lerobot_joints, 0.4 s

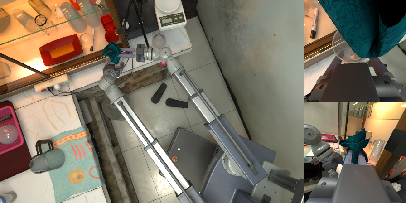R joints 30 128 121 86 -51 -93, 833 -415 240, 93 35 -6, 36 -93 10, 17. L joints -29 232 238 28 -61 -48, 868 -392 72, 23 -60 -77, -93 -36 0, 72. Torso joints 707. Camera 526 -165 1188, 5 -10 -99, -91 -42 0
{"right_j1.pos": 30.4, "right_j2.pos": 128.5, "right_j3.pos": 120.6, "right_j4.pos": 85.6, "right_j5.pos": -51.2, "right_j6.pos": -93.2, "right_grip.pos": 22, "left_j1.pos": -28.7, "left_j2.pos": 231.8, "left_j3.pos": 238.0, "left_j4.pos": 28.3, "left_j5.pos": -60.7, "left_j6.pos": -47.9, "left_grip.pos": 91, "t1.pos": 706.5}

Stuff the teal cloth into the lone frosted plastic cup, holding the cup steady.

{"right_j1.pos": 29.8, "right_j2.pos": 143.6, "right_j3.pos": 135.8, "right_j4.pos": 86.1, "right_j5.pos": -53.5, "right_j6.pos": -87.6, "right_grip.pos": 18, "left_j1.pos": -28.7, "left_j2.pos": 231.8, "left_j3.pos": 238.1, "left_j4.pos": 28.3, "left_j5.pos": -60.7, "left_j6.pos": -47.9, "left_grip.pos": 88, "t1.pos": 706.6}
